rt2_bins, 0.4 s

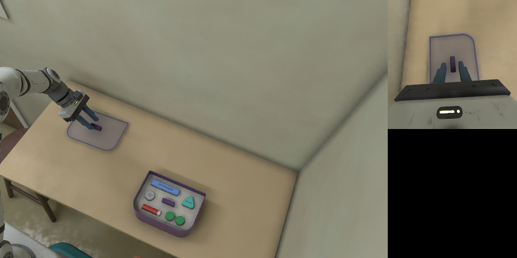R 600 111 43, 9 -60 -80, -99 -15 0, 30. Base. Camera 138 -457 1140, 49 18 -85, 47 -88 9

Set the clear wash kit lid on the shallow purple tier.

0 129 121 119 128 128 128 255 128 128 128
